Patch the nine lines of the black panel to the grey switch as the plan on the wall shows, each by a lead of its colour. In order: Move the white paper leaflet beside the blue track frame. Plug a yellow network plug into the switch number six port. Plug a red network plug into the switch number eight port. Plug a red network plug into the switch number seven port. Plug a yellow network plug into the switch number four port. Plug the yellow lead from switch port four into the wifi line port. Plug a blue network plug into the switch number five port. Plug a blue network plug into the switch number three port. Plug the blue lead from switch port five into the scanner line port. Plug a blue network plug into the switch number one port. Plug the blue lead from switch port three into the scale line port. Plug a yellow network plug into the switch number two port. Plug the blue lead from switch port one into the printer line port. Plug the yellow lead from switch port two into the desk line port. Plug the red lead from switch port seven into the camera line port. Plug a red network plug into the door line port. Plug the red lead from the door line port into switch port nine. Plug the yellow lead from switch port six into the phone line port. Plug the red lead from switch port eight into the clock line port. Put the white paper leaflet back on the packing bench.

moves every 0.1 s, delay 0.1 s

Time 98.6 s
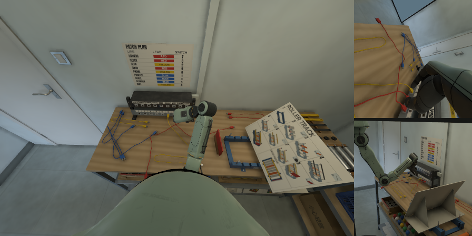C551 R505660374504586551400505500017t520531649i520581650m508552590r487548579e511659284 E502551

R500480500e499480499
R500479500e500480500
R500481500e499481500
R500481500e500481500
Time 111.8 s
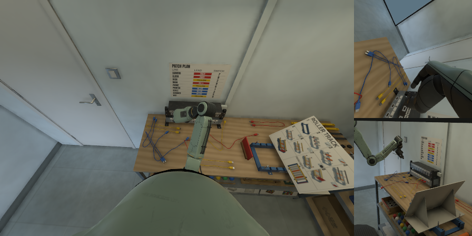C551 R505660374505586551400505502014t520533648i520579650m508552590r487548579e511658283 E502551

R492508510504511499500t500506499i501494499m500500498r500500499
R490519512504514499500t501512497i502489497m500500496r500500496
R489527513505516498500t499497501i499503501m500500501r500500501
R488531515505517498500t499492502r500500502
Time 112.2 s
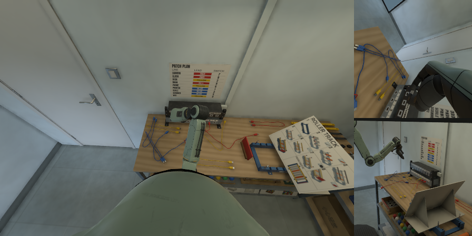C551 R502665379516583553402506520000t520543646i522569647m508552586r487548577e507660279 E502551

R487533517504518498500
R487534518504518498500
R487534517504517498500
R489535515505517497500i500501500
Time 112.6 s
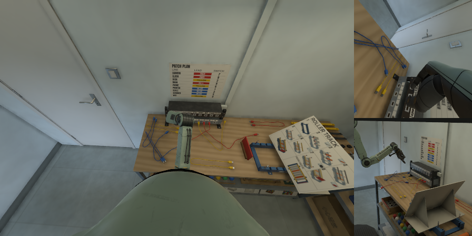C551 R497679387533580551411507546013t519533649i520578650m508552590r487548579e501664271 E502551

R490535514506517497500
R490538514507517498500
R490540515507517498500
R491539514506517498500
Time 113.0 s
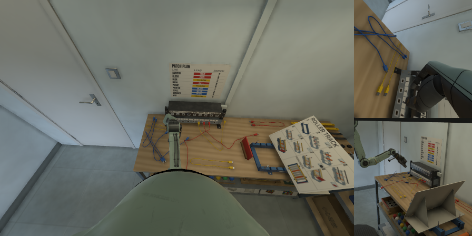C551 R493695393548575546427506568014t519533649i521579650m508552590r487548579e496665266 E502551

R492537513506515499500
R494536510506512499500
R495534506505509499500
R497529503
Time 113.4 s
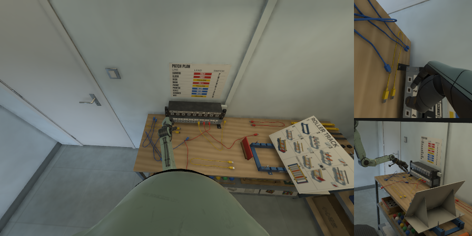C551 R491711398559570540443502582014t519533649i521579650m508552590r487548579e493664268 E502551

R499523501501501500500
R500513500
hold
hold
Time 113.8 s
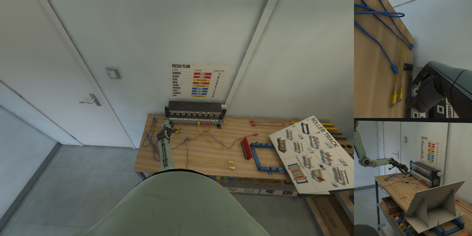C551 R491719399560570539445500584014t519533649i521579650m508552590r487548579e492664269 E502551

hold
R509504505t500499500i499501500
R519510512500501500500
R525516517i500501500
R525520519
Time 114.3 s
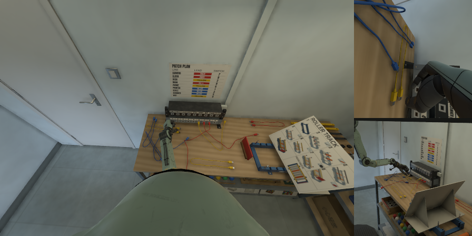C551 R495721401561569539446500584015t519532649i520579650m508552590r487548579e493663272 E502551

R519520515
R511518510
R505516505
R502512501t501501500
